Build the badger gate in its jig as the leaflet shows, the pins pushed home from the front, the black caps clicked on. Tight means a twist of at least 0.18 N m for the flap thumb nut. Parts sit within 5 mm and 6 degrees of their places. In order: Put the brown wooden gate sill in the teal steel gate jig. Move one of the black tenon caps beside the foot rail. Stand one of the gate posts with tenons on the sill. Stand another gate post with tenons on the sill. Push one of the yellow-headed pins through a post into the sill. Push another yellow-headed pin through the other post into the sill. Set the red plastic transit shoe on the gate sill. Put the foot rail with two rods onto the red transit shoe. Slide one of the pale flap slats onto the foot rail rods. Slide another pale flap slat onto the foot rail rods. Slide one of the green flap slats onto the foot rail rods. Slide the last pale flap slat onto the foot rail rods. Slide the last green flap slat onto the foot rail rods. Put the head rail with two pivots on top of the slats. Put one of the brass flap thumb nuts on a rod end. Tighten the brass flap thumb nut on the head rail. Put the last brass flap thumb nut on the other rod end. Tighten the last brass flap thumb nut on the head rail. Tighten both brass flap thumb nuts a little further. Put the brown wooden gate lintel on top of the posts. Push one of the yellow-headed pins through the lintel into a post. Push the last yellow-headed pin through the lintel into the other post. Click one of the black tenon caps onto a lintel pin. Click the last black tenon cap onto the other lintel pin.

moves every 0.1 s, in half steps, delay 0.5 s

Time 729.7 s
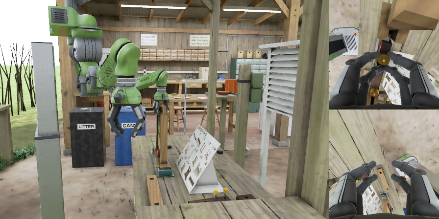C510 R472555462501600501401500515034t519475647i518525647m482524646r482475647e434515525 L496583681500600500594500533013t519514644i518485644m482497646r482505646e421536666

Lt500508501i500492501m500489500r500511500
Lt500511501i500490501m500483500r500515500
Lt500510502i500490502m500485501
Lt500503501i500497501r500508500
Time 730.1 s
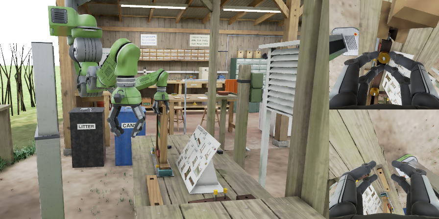C510 R472555462501600501401500515034t519475647i518525647m482524646r482475647e434515525 L496583681500600500594500533020t519517645i518481645m482494647r482508647e422536666

L496500502500498500500t500498500i500502500m500496500
L496498502500494500500t500495500i500504500
L496498502500494500500i500504500
hold
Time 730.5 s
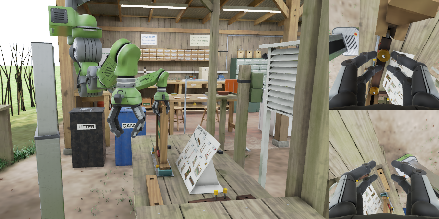C510 R472555461501600501401500515034t519475647i518525647m482524646r482475647e434515525 L496583680500600500594500533034t519525646i518475645m482485646r482516646e422536666

hold
hold
L500498497
L499498494
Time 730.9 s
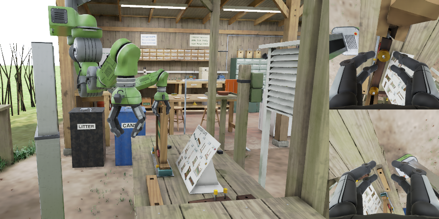C510 R472555462501600501401500515034t519475647i518525647m482524646r482475647e434515525 L496583680500600500594500535038t519526646i518473646m482476647r482524646e421536666

hold
hold
L497500500
hold
Lt500498500i500502500m500503500r500498500
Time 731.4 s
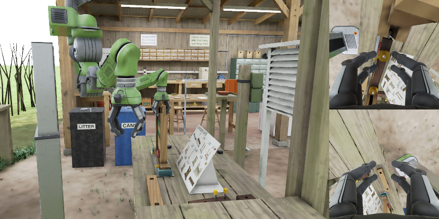C510 R472555462501600501401500515034t519475647i518525647m482524646r482475647e434515525 L496583680500600500593500536033t519524646i518475646m482476646r482524646e422536666

Lt500495500i500504500m500505500r500496500
Lr500496500
Lt500495500i500504500m500505500r500496500
Lt499500500i500504500m500505500r500496500
